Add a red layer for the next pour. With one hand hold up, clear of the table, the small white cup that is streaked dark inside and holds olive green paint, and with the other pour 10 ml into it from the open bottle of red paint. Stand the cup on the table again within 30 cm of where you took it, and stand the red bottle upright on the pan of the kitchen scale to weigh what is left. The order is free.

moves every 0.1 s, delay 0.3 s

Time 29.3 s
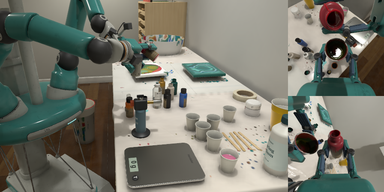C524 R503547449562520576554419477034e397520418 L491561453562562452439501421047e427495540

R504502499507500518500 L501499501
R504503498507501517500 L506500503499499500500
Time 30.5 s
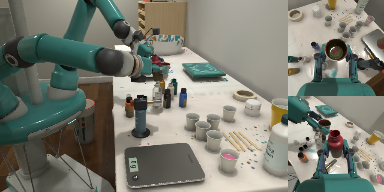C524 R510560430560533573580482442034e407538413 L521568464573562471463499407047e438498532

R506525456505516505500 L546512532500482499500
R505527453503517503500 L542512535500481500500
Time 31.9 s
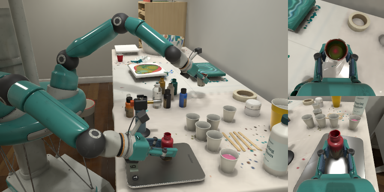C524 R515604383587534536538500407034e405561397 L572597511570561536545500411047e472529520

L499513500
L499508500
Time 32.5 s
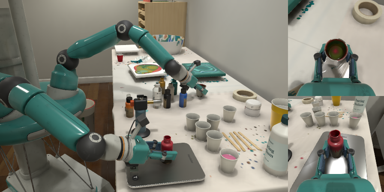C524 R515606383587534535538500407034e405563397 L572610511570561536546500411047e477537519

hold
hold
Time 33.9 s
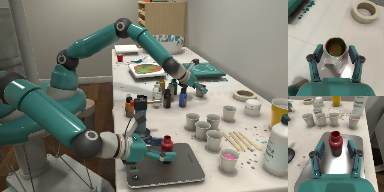C524 R512602382587534535538500407064e403559396 L569607510570562536546500411071e475534519

R479462493 L480462491
R486471496 L487472494
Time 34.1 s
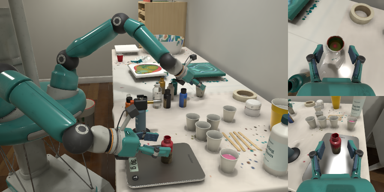C524 R507595379587534535537500407064e399552394 L564600507570561536546500411071e472529519

R492481498 L493481497
R497491499 L497491499
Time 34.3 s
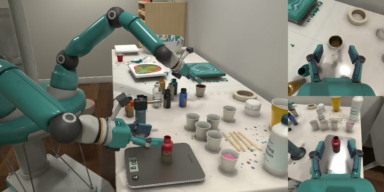C524 R502587377587534535537500407064e395544393 L559591505570561536546499411071e468522520

hold
hold
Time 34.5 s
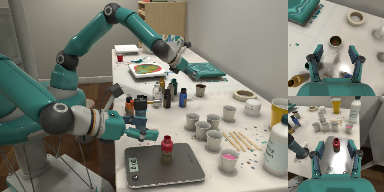C524 R499581377587534535537500407064e391539393 L557586504570561536546500411071e464518520

hold
hold
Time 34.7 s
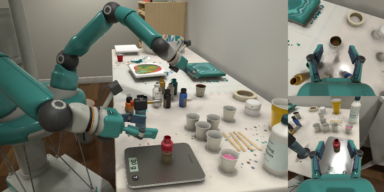C524 R499580376587534535538500407064e391538393 L557585503570562536546500411071e463517521

hold
hold
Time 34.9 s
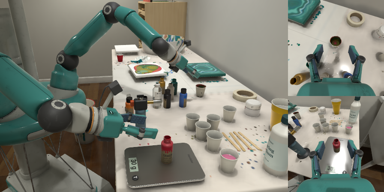C524 R499580376587534535538500407064e391538393 L557585503570562536546500411071e463517521

L500499500
hold
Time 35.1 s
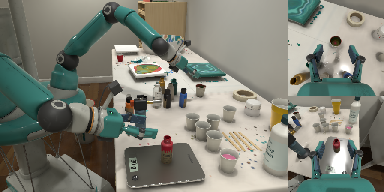C524 R499580376587534535538500407064e391538393 L557585503570562536546500411071e463517521

L500499501
hold
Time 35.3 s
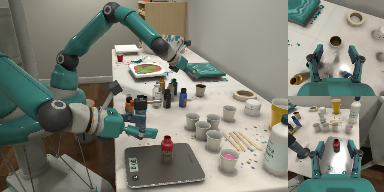C524 R499580376587534535538500407064e391538393 L557585503570562536546500411071e463517521

hold
hold
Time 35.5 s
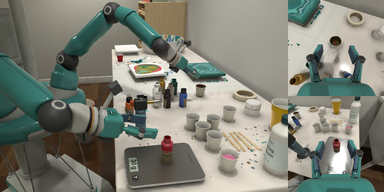C524 R499580376587534535538500407064e391538393 L557585503570562536546500411071e463517520

hold
hold
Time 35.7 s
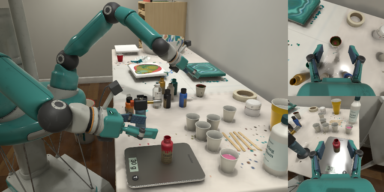C524 R499580376587534535538500407064e391538393 L557585504570562536546500411071e464517521

hold
hold
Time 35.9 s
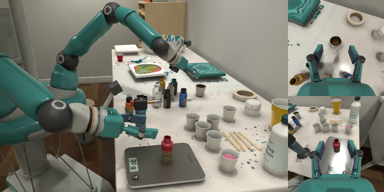C524 R499580376587534535538500407064e391538393 L557585503570562536546500411071e464517521

hold
hold
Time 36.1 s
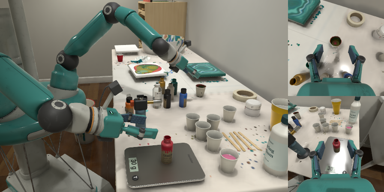C524 R499580376587534535538500407064e391538393 L557585504570562536546500411071e464517521

hold
hold
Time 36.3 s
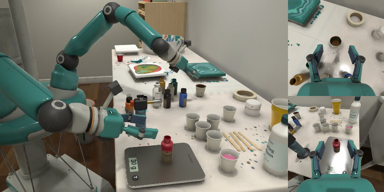C524 R499580376587534535538500407064e391538393 L557585503570562536546500411071e464517521

hold
hold
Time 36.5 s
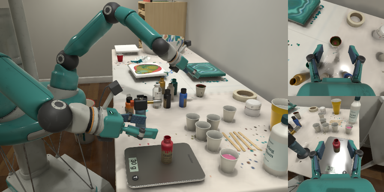C524 R499580376587534535538500407064e391538393 L557585503570562536546500411071e464517521

hold
hold
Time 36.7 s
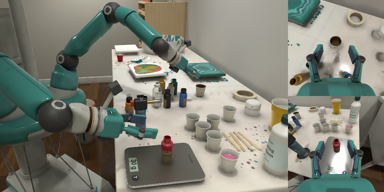C524 R499580376587534535538500407064e391538393 L557585503570562536546500411071e464517521

hold
hold
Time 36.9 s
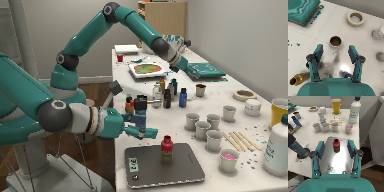C524 R499580376587534535538500407064e391538393 L557585503570562536546500411071e464517521

done
